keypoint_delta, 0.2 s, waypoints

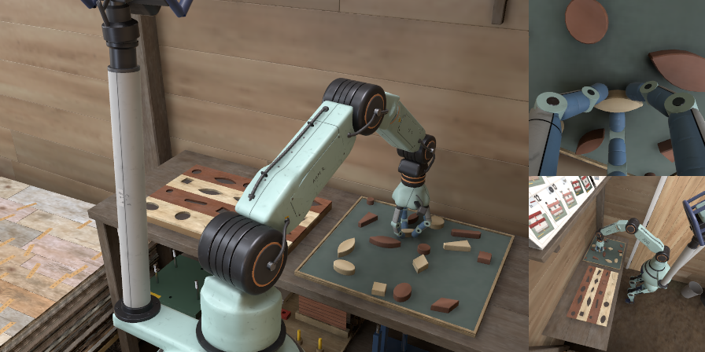R 358 876 1289, 0 100 0, -89 0 45, 24, tips 0 -19 147, 17 10 147, -18 11 147. Base. Camera 904, -1 48 88, 100 3 0

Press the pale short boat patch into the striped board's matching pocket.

R500498500486501507514501493t500502499i497498497m503498497
